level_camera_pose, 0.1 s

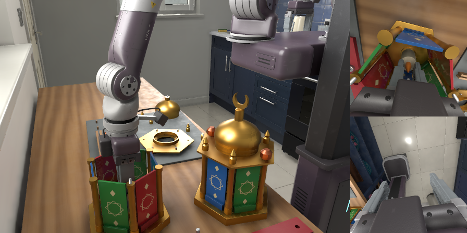R 506 135 1221, 0 100 0, 92 0 39, 94. L -107 367 508, -1 100 0, -36 0 93, 23. Base. Camera 464, 0 39 92, 100 0 0
R626534555500600500592500539094 L473592377499600500464500593023 B500500500

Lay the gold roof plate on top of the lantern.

L473587377
